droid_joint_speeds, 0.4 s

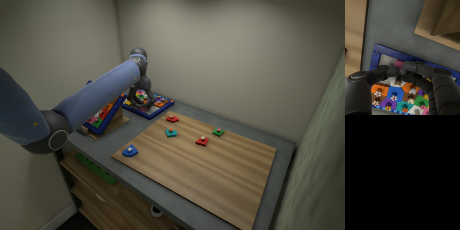R joints 23 -1 15 80 -27 -103 -70, 828 -322 34, 1 1 -100, 12 99 1, 4, tips 0 -18 158, 15 9 160, -15 9 159. Torso joints 924. Base. Camera -20 -671 563, 82 18 -54, 23 -97 2

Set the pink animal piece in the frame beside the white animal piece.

[0.00, 0.01, -0.01, -0.03, 0.00, 0.03, 0.01, 1.00, 0.000, 0.000, 0.000, 0.000, 0.000, 0.000, 0.000, 0.000, 0.000, 0.000, 0.000, 0.000, 0.000]
